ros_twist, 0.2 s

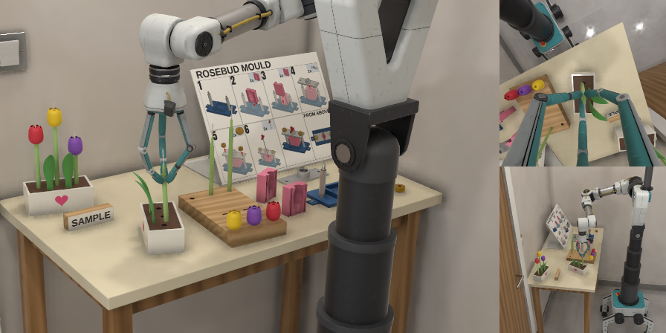R 420 124 158, 0 0 -100, 86 50 -1, 4, tips 0 -7 198, 8 5 199, -8 4 199. Camera -847 1065 785, 69 -64 -36, -67 -74 4

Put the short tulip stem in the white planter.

twist: {linear: {x: 0.011, y: 0.012, z: -0.014}, angular: {x: 0.00, y: 0.00, z: 0.00}}
gripper: {position: 0.002}
thumb: {thumb_x: 0.000, thumb_y: 0.000, thumb_z: 0.000}
index: {index_x: -0.005, index_y: 0.003, index_z: 0.001}
middle: {middle_x: 0.001, middle_y: 0.005, middle_z: 0.004}
